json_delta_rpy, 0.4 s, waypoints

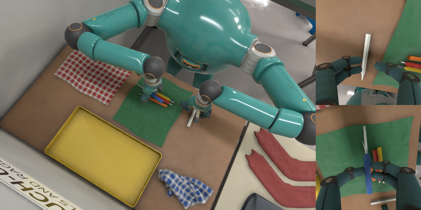R 379 -77 862, 0 -1 -100, -99 15 0, 11, tips 0 -15 129, 12 12 130, -12 13 130. L 349 121 841, 2 0 -100, 18 -98 0, 25, tips 0 21 129, 12 -20 131, -12 -20 130. Base. Camera 670 58 1669, -31 -10 -95, -48 87 7

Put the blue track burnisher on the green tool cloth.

{"right": {"position": {"x": -10.9, "y": 27.8, "z": -28.8}, "rotation": {"roll": 0.5, "pitch": 0.2, "yaw": 7.6}, "grip": 0.00, "thumb": {"thumb_x": 0.0, "thumb_y": 3.0, "thumb_z": -1.7}, "index": {"index_x": 0.0, "index_y": -2.1, "index_z": -1.2}, "middle": {"middle_x": 0.0, "middle_y": -1.9, "middle_z": -0.8}}, "left": {"position": {"x": -2.0, "y": 7.0, "z": -13.4}, "rotation": {"roll": 0.0, "pitch": 0.0, "yaw": -5.0}, "thumb": {"thumb_x": 0.0, "thumb_y": -0.3, "thumb_z": 0.1}, "index": {"index_x": 0.0, "index_y": 0.2, "index_z": -0.1}, "middle": {"middle_x": 0.0, "middle_y": -0.5, "middle_z": -0.1}}, "base": {"forward": 0.0, "left": -0.2, "turn_left": 0.0}}
